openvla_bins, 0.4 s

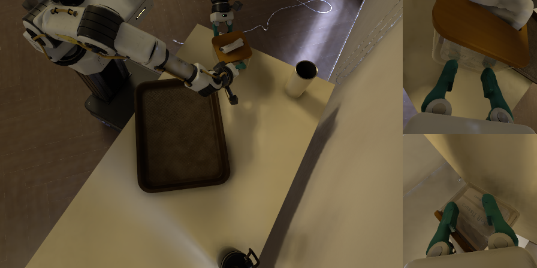R 124 -222 925, 54 -38 75, -61 45 66, 36. L 82 -349 975, 11 96 27, -93 20 -32, 36. Camera 879, 0 -34 -94

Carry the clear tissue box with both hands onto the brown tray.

126 132 126 129 128 128 127 126 132 126 128 128 128 127
